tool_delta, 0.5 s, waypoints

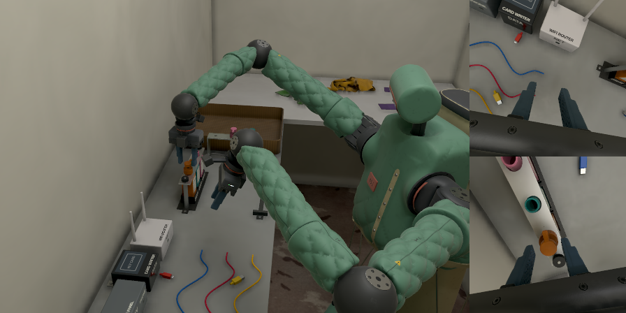R -162 783 1329, 0 100 1, 95 1 -31, 42. L -52 744 1041, -42 91 5, -2 -7 100, 37. Camera 948, 0 50 87, 100 0 0

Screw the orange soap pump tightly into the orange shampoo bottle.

R500500530500500466500 L500500500
